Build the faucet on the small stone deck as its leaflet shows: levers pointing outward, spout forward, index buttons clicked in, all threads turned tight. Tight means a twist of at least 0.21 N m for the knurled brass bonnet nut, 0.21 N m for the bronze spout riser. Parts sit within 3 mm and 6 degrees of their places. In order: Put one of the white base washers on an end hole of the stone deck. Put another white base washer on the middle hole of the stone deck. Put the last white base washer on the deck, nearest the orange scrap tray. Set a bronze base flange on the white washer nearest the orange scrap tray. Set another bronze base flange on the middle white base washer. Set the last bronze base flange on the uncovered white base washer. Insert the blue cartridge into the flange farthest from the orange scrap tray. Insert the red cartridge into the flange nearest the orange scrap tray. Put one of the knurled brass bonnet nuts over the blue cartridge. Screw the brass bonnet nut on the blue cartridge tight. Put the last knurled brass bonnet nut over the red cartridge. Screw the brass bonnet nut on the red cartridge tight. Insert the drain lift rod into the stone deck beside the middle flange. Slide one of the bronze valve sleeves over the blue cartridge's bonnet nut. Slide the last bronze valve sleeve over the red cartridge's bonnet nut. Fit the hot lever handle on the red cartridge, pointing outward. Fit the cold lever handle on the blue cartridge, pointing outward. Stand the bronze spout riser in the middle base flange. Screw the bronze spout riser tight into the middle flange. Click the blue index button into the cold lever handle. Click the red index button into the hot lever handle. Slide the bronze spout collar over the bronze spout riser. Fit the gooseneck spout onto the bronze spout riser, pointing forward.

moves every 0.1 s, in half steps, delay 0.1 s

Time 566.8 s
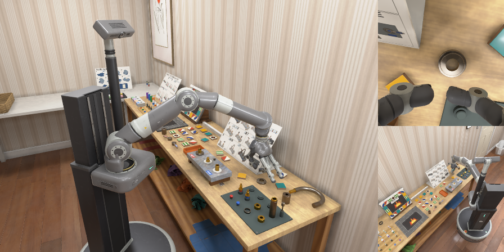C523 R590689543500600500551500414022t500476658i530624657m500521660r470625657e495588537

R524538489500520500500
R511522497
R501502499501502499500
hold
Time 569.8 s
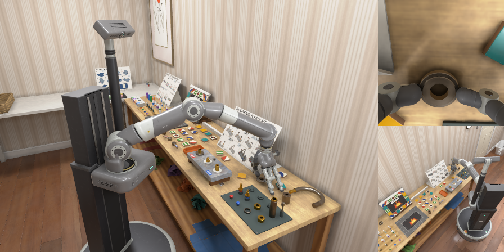C523 R595702541500600500540500408041t500464658i530616664m500529660r470616664e502599537

R450428522499460501500i500496503m500490496r500494504
R435428530499448501500t500507498i500496503m500489496r500495503
R428436532500442500500t500507497i500495503r500495503
R422446532500436500500t500508497i500497502m500488495r500495503
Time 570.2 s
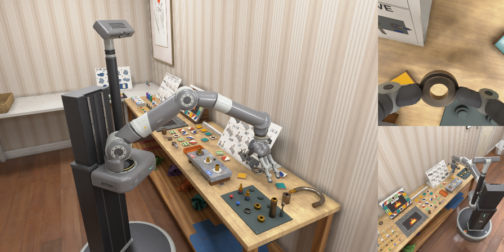C523 R586687545500600500563500422041t500464658i530611668m500529660r470609668e493584537

R417454535499432501500i500497501m500487495r500496503
R414468538500428503500t500509496i500496502m500486494r500496502
R411480541500426503500r500496502
R410490540499426501500t500510496i500494503m500485493
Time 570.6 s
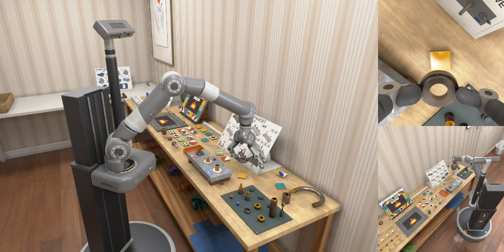C523 R568677553501600500593499464041t500464658i530606671m500529660r470604672e478568536

R407496540499426501500i500494503m500484493r500497502
R407498540500424503500t500511496i500494503r500496502
R407498540500424503500i500496502m500483492r500495502
R408500541500426503500i500496502r500496502
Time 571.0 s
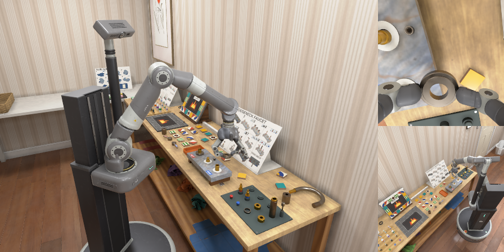C523 R547676562501600500598499521041t500464658i530600674m500529660r470600674e465558533

R413500540499428501500
R427500533499440501500
R446498524500456503500i500498501r500498501
R471500511500476503500
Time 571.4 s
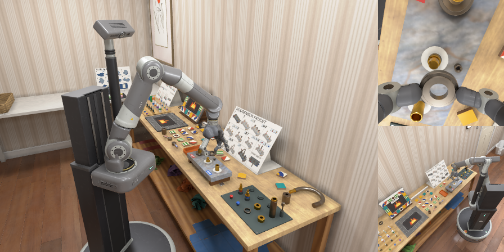C523 R528676571501600499573500569041t500464659i530596675m500529660r470597676e455552532

R492500503
hold
hold
R500512500501500501500
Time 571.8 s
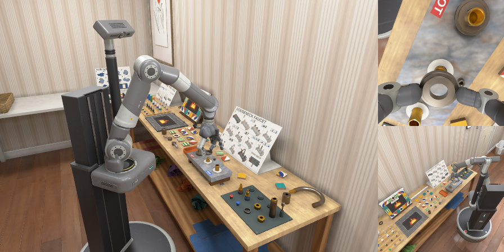C523 R525676572500600499565500576041t500464659i530595676m500529660r470595676e453551532

R501524501503500503500
R503526500
R503522500
R500526500
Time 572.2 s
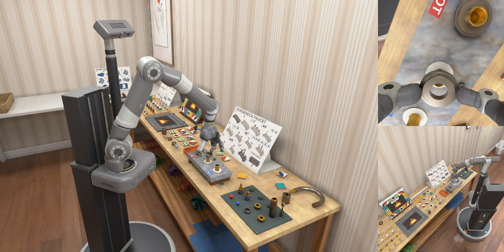C523 R525680572499600501565500576041t500464659i530595676m500529660r470595676e456553532

R500532500
R500534500
R499532499
R500518500
